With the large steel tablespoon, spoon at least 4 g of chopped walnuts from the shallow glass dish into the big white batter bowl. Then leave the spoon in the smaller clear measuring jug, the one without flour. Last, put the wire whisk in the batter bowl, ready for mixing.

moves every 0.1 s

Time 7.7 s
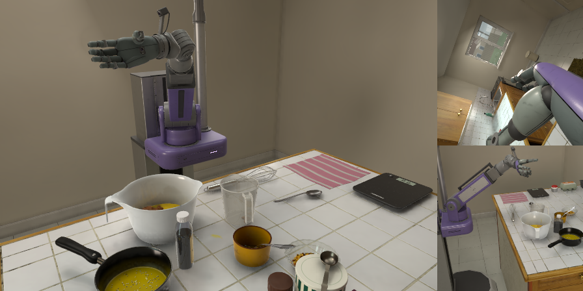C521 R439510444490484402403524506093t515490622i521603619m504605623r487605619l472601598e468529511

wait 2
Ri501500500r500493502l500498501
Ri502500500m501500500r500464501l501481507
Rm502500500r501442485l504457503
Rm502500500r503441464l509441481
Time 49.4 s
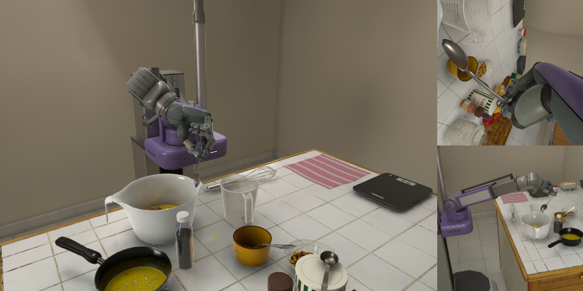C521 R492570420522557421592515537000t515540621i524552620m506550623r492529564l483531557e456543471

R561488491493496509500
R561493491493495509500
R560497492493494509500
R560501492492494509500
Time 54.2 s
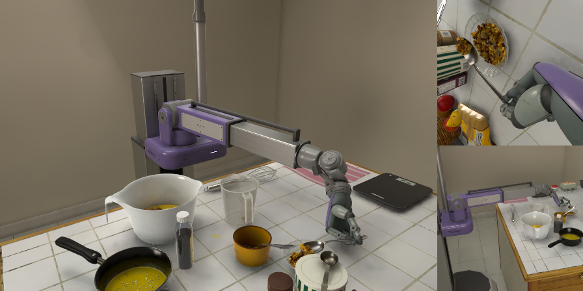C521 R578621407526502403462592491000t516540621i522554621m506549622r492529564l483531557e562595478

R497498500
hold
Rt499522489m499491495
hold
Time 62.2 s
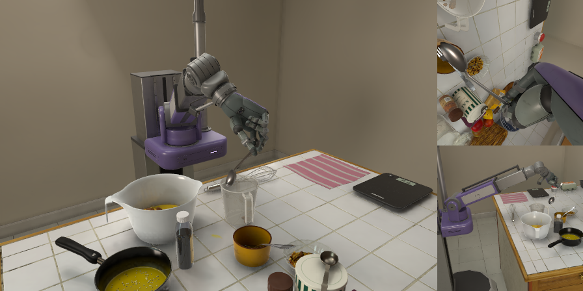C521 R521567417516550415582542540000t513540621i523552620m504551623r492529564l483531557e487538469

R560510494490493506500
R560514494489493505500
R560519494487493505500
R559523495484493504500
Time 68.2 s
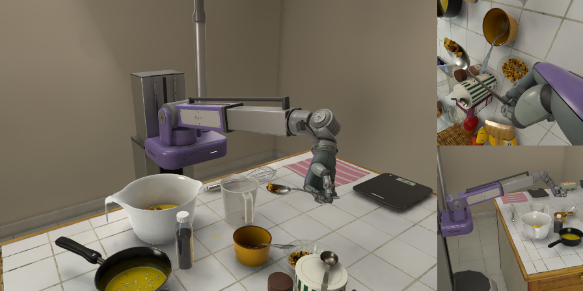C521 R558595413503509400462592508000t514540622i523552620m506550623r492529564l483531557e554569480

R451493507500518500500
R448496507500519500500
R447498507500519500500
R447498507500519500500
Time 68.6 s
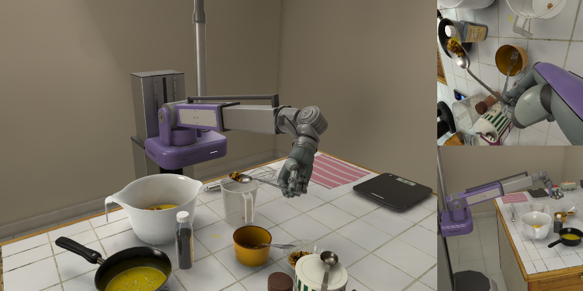C521 R536593416478510403466592517000t514540622i523552620m506550623r492529564l483531557e545568479

R446499507500518500500
R447499507500518500500
R447500507500517500500
R450500507500516500500
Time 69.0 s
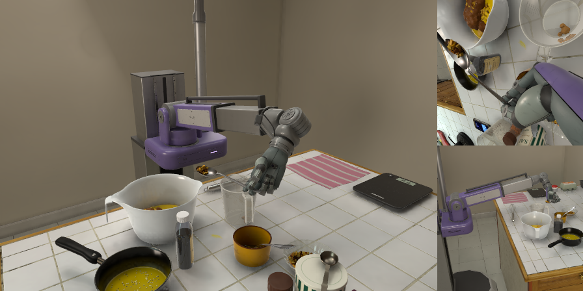C521 R513593419454510412471592525000t514540622i523552620m506550623r492529564l483531557e533568475

R453500507500515501500
R456499507500514501500
R460500507500513499500
R463499506500512497500
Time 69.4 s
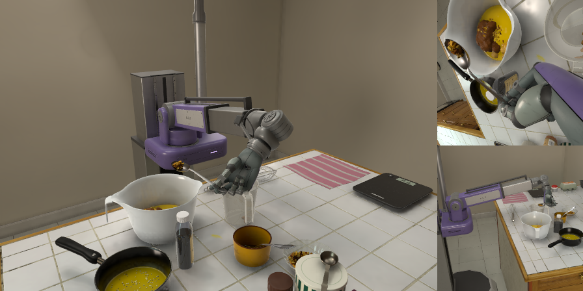C521 R494593422438510422477592530000t514540622i523552620m506550623r492529564l483531557e523568472

R470497505500510492500
R479494504499507486500
R488491502499503480500
R493488501498501475500
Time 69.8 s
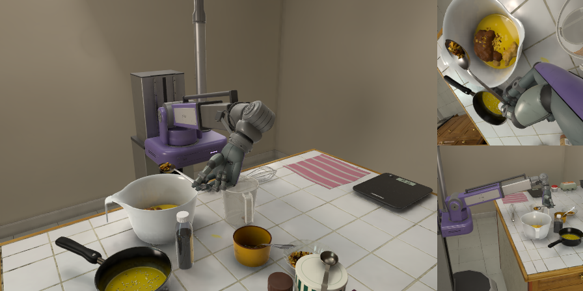C521 R485592423433522429498595531000t514540622i523552620m506550623r492529564l483531557e511561470

R493488501498501473500
R491489500498501472500
R490490500498500471500
R488490501498500471500
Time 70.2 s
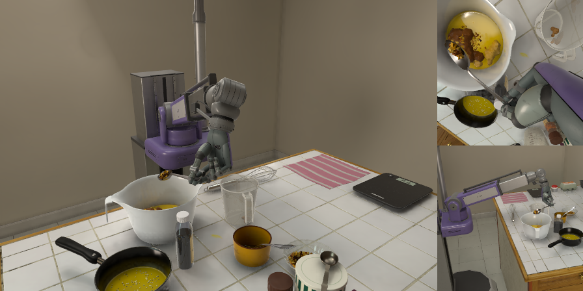C521 R482588423446545429536589529000t514540622i523552620m506550623r492529564l483531557e495548471

R485491501498501472500
R483493500498501472500
R481495501498501472500
R479496501498501472500
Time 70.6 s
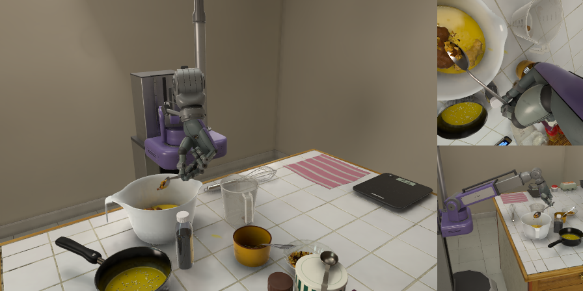C521 R477586423467561428569567526000t514540622i523552620m506550623r492529564l483531557e473544473

R478497501499501472500
R477498501499501472500
R476498501498501472500
R475496501498501472500
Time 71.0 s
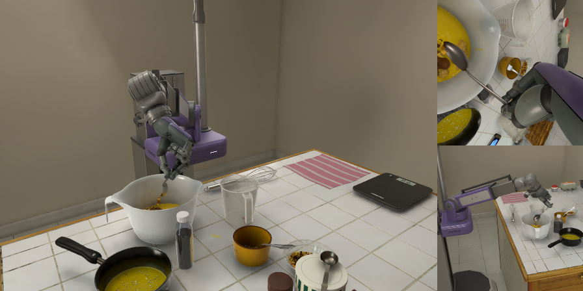C521 R468585424492569428591535523000t514540622i523552620m506550623r492529564l483531557e449547474

R475495501499501473500
R478497501499501475500
R484499501499500482500
R490499501499500489500
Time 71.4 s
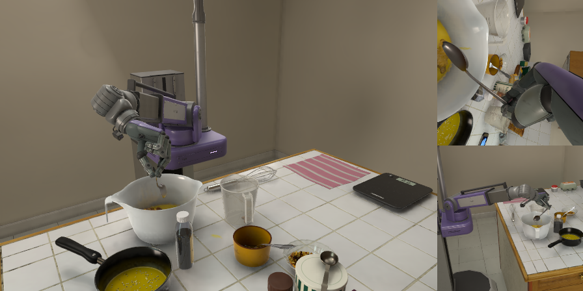C521 R460584424515566427598502522000t514540622i523552620m506550623r492529564l483531557e431555476

R495499501500500495500
hold
hold
hold
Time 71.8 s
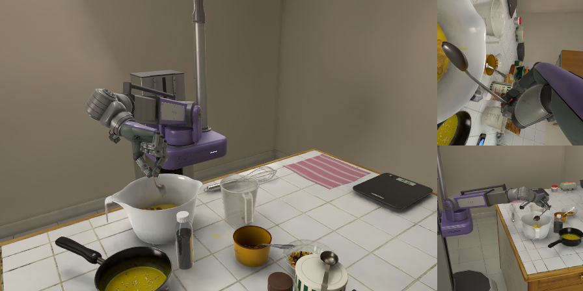C521 R459584424518565427598497522000t514540622i523552620m506550623r492529564l483531557e428556476

hold
hold
R502500500t502524488i499492497
hold
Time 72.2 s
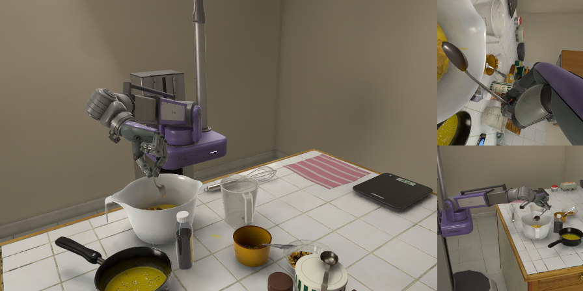C521 R459584424518565427598498522000t514540622i523552620m506550623r492529564l483531557e428556475

R501500501
Ri498494498
hold
hold
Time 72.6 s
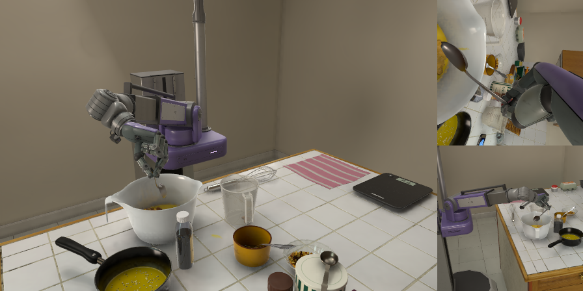C521 R459584424518565427598498522000t514540622i523552620m506550623r492529564l483531557e429556476

R500492500t502523488i499492497m499487492
R501485501
R505476503499499500500
R511471505498496501500i498493497m500489494
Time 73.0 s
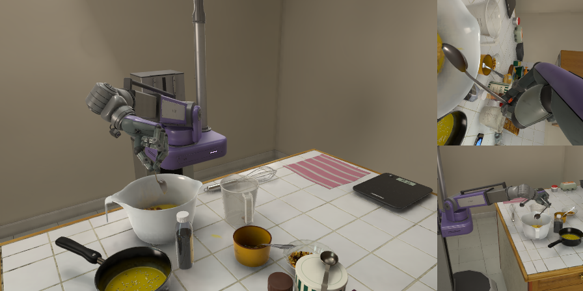C521 R460579424518565426597498522000t514540621i524553621m504550623r492529564l483531557e429552476

R525474511497491502500
R539482517495486502500m499487493
R549489522493482503500i497492497m496483490
R554492523493480503500
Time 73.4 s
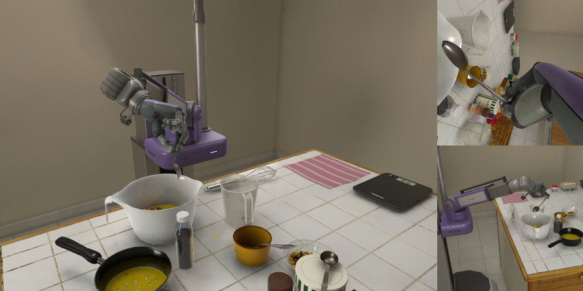C521 R475570430529561426592503539000t515541621i524554621m507551623r492529564l483531557e439545477

R557494524493479503500i498490497m498486492
R557496524494479503500
R557498524494478502500
R556499523494477501500
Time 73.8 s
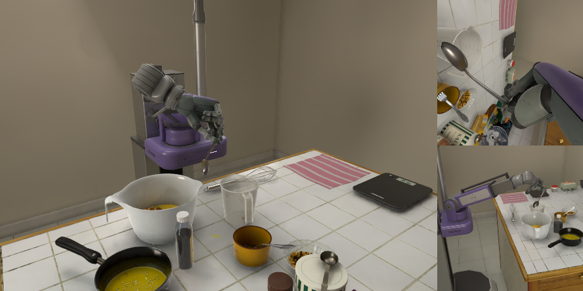C521 R497569439546557431578512561000t515540621i524553621m507551623r492529564l483531557e456544478

R555501523493477499500i497493498
R552505522493478498500
R541515518494482498500
R526524512496487498500i498491497
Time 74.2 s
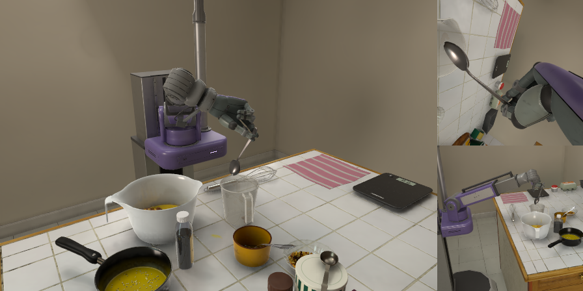C521 R522571450567549445554519582000t515540621i523553621m507550623r492529564l483531557e471547478

R511534508
R501539505
R496539504
R495535503
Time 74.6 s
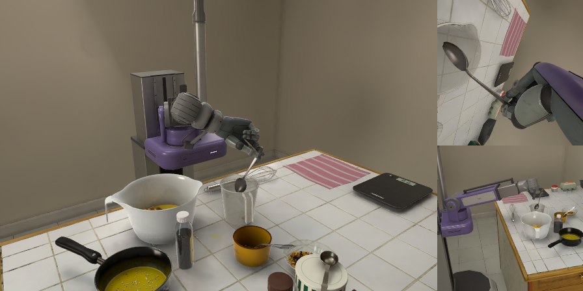C521 R525585453571547448549520585000t515540621i524553621m507550623r492529564l483531557e473561479

R495531503
R496527503
R496521502
R497516502
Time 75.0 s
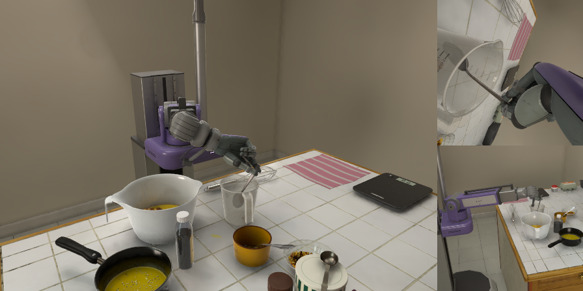C521 R523598454571547448549520585000t515540621i524553621m507550623r492529564l483531557e471571480

R498511502
R499506501500499500500
R499502501
hold
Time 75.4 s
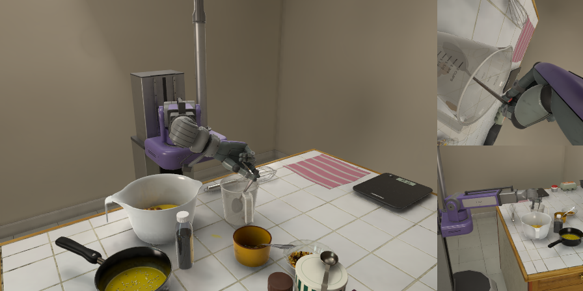C521 R522602454572547448549520585000t515540621i524553621m507550623r492529564l483531557e471574480

hold
hold
hold
hold
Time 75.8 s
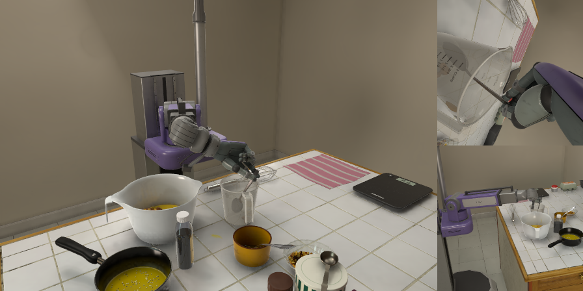C521 R522602454572547448549520585000t515540621i524553621m507550623r492529564l483531557e471574480

R499499500
hold
hold
R499499501t502522489m498486492
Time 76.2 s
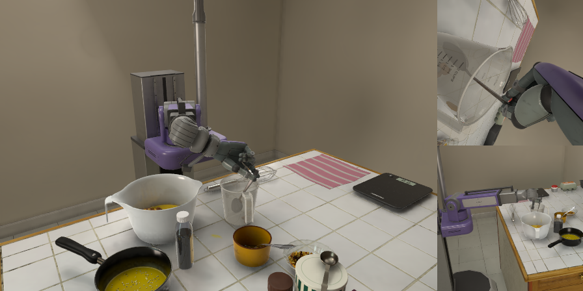C521 R522602454572547448549520585000t515540621i524553621m507550623r492529564l483531557e471574480

hold
hold
Rt501512495i499496498m499493496
Rt501500500i500499500m501500500r500500499
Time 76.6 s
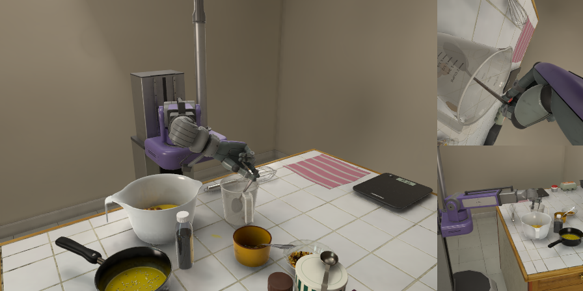C521 R522602454572547448549520585000t515540621i524553621m506551623r492529564l483531557e471574480

Rt500499500i500501500m501501500r500500499
Rr499500500
Rt500500499i500501500m500501499r499500500
Ri500501500r501500500
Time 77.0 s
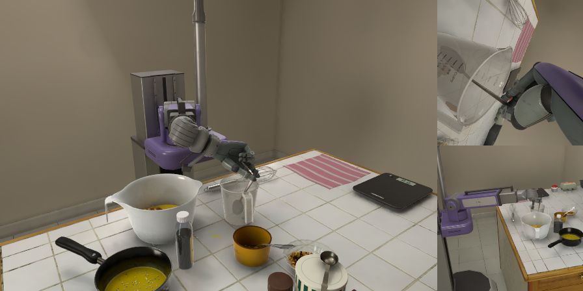C521 R522602454572547448549520585001t515537622i524554621m507552623r492529564l483531557e471574480

Rt500496500i500505502m500505500r500500501l500500501
Rt500491500i500509502m500511500r500500505l499501504
Rt500490500i500510501m500512500r499501509l500500506
Rt500494500l500500509
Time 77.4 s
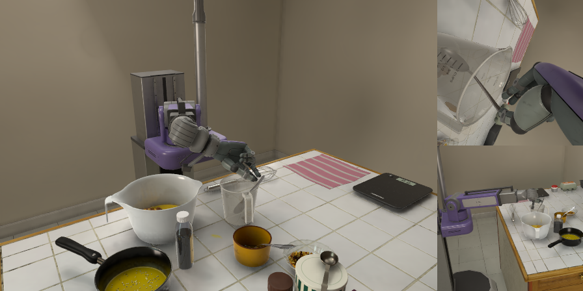C521 R522602454572547448549520585018t515530621i524563623m507562623r492529570l482532561e471574480

Rt500499500r499502507l500501507
Rt500501501r499502505l500501506
Rr500501503l500500504
Rl500500503
